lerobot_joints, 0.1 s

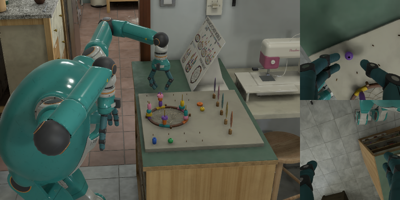R joints 123 98 -49 142 136 -101 -10, 262 -238 1055, 0 0 -100, 0 100 0, 126, tips 0 -75 146, 12 74 147, -12 74 147. L joints 140 126 -114 127 -83 87 16, 336 444 901, 0 0 -100, 98 -19 1, 39, tips 0 29 146, 12 -27 147, -12 -27 147. Torso joints 392. Base. Camera 610 -1412 1826, -15 87 -47, 99 17 -1
{"right_j1.pos": 123.4, "right_j2.pos": 98.1, "right_j3.pos": -49.5, "right_j4.pos": 141.6, "right_j5.pos": 136.0, "right_j6.pos": -101.5, "right_j7.pos": -9.7, "right_grip.pos": 100, "right_thumb_x.pos": 0.0, "right_thumb_y.pos": -74.9, "right_thumb_z.pos": 145.6, "right_index_x.pos": 11.5, "right_index_y.pos": 73.6, "right_index_z.pos": 146.7, "right_middle_x.pos": -11.5, "right_middle_y.pos": 73.6, "right_middle_z.pos": 146.7, "left_j1.pos": 139.5, "left_j2.pos": 126.3, "left_j3.pos": -114.5, "left_j4.pos": 126.9, "left_j5.pos": -82.8, "left_j6.pos": 86.9, "left_j7.pos": 15.8, "left_grip.pos": 31, "left_thumb_x.pos": 0.0, "left_thumb_y.pos": 28.8, "left_thumb_z.pos": 145.9, "left_index_x.pos": 11.5, "left_index_y.pos": -27.4, "left_index_z.pos": 147.0, "left_middle_x.pos": -11.5, "left_middle_y.pos": -27.2, "left_middle_z.pos": 146.7, "t1.pos": 391.6, "forward.pos": 0.0, "left.pos": 0.0, "turn_left.pos": 0.0}

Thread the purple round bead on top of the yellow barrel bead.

{"right_j1.pos": 123.3, "right_j2.pos": 98.1, "right_j3.pos": -49.5, "right_j4.pos": 141.5, "right_j5.pos": 135.9, "right_j6.pos": -101.5, "right_j7.pos": -9.7, "right_grip.pos": 100, "right_thumb_x.pos": 0.0, "right_thumb_y.pos": -74.9, "right_thumb_z.pos": 145.6, "right_index_x.pos": 11.5, "right_index_y.pos": 73.6, "right_index_z.pos": 146.8, "right_middle_x.pos": -11.5, "right_middle_y.pos": 73.6, "right_middle_z.pos": 146.8, "left_j1.pos": 137.7, "left_j2.pos": 125.8, "left_j3.pos": -116.4, "left_j4.pos": 127.3, "left_j5.pos": -84.4, "left_j6.pos": 83.4, "left_j7.pos": 16.0, "left_grip.pos": 25, "left_thumb_x.pos": 0.0, "left_thumb_y.pos": 23.8, "left_thumb_z.pos": 145.9, "left_index_x.pos": 11.5, "left_index_y.pos": -22.9, "left_index_z.pos": 147.0, "left_middle_x.pos": -11.5, "left_middle_y.pos": -23.2, "left_middle_z.pos": 146.7, "t1.pos": 391.6, "forward.pos": -0.2, "left.pos": 0.0, "turn_left.pos": 0.0}
